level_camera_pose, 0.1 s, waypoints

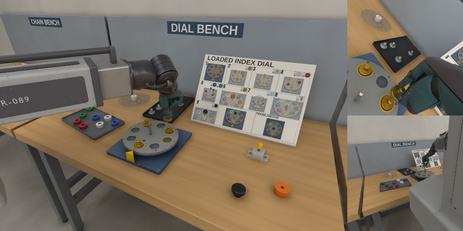R -31 377 673, 0 100 1, 15 -1 99, 0, tips 15 40 122, 24 61 123, 6 48 121, -8 28 64, -16 31 56. Base. Camera 494, -1 50 87, 100 3 0
R492594418500600501515499599000t500500500i500500500m500500500r500500500l500500500 B500500500

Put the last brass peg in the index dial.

R492598403500600500517500599000t503514495i499492498m500496498r500500498l500500501
